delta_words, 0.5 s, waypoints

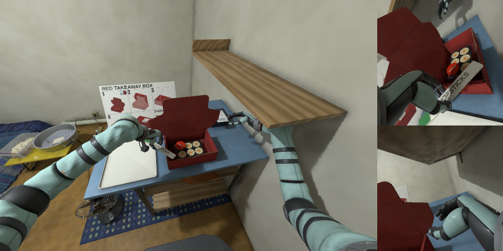R 215 402 479, -90 42 12, 13 0 99, 26, tips 13 20 105, 18 58 106, 3 58 105. L -137 474 374, 0 100 -1, -57 -1 -82, 19, tips 13 -21 105, 18 -53 106, 3 -53 105. Base. Head -11 36. Camera 1386, 1 68 74, 100 -2 0

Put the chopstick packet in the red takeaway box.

R right 0 close 1 L right 57 up 4 near 11 ccw 29 close 15t501487497i500507498m500504499 B500500500
